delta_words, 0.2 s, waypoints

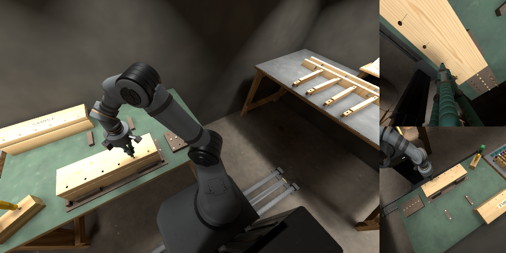R -299 678 366, 1 100 0, -48 0 88, 7. Base. Camera 867, 0 78 62, 100 0 0

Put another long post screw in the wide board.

R down 5 tipaway 0 close 7
